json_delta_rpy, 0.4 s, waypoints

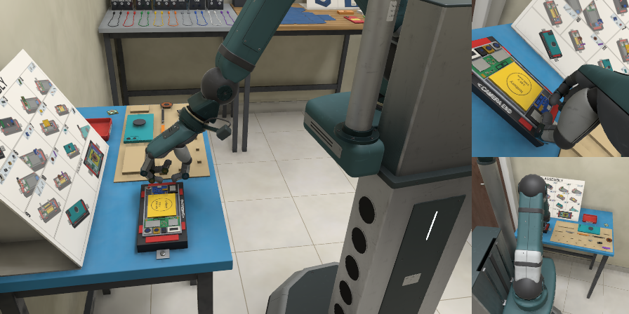R 30 554 37, -5 3 -100, 4 100 3, 7, tips 18 31 106, 18 62 108, 6 43 74. Base. Camera -684 625 542, 81 -25 -53, -28 -96 3

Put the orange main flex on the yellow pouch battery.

{"arm": {"position": {"x": -0.5, "y": 8.4, "z": 2.9}, "rotation": {"roll": 0.0, "pitch": -2.7, "yaw": 3.5}, "grip": 0.06, "thumb": {"thumb_x": 0.0, "thumb_y": 1.0, "thumb_z": 0.0}, "index": {"index_x": 0.5, "index_y": 0.0, "index_z": -0.2}, "middle": {"middle_x": 0.0, "middle_y": 0.3, "middle_z": 0.5}}, "base": {"forward": -0.1, "left": 0.0, "turn_left": 0.0}}
